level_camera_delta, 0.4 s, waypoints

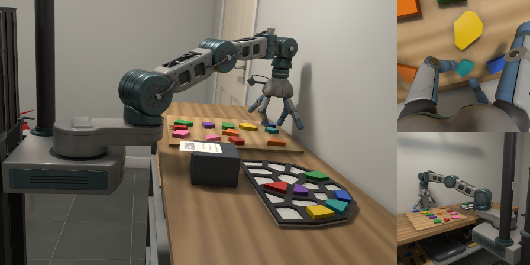R 294 308 1370, 0 100 0, 82 0 57, 44, tips 0 -31 158, 124 0 138, 0 31 157, -124 0 138. Base. Camera 359, 2 26 97, 100 -9 0

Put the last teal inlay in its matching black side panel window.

R498517500500510500500t500501500i499500500m500500500r500500501 B500500500
